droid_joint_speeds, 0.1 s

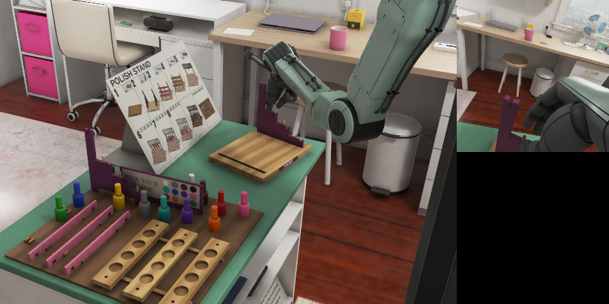R joints 69 15 86 -30 -68 74, 233 -615 138, 22 -27 -94, -69 -73 5, 18, tips 19 38 148, 31 74 150, 8 75 150, -13 48 80. Torso joints 706. Base. Camera 480 900 803, -6 -87 -48, -100 6 2

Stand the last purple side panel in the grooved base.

[-0.18, -0.07, 0.20, 0.00, -0.21, 0.00, 0.84, 0.000, 0.000, 0.000, 0.000, 0.000, 0.000, 0.000, 0.000, 0.000, 0.000, 0.000, 0.000, 0.000, 0.000, 0.000, 0.00]
